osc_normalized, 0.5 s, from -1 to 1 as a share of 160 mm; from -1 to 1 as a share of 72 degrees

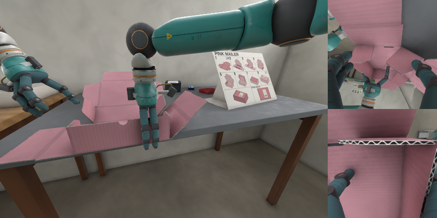R 501 -65 15, 4 -1 -100, -100 3 -4, 105, tips 0 -61 145, 12 61 146, -12 60 147. L 592 177 93, -24 -57 -78, 96 -23 -13, 110, tips 0 64 145, 12 -63 147, -12 -63 146. Base. Camera 189 -26 203, 90 -26 -36, -28 -96 0

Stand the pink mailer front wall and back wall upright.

[0.000, 0.000, 0.000, 0.000, 0.000, 0.000, -0.42, 0.000, 0.000, 0.000, 0.000, 0.000, 0.008, 0.000, 0.000, 0.000, -0.004, -0.072, -0.258, -0.065, 0.008, -0.016, -0.74, 0.000, 0.000, 0.000, 0.000, 0.000, 0.000, 0.000, 0.000, 0.000, 0.000, 0.000, 0.000]
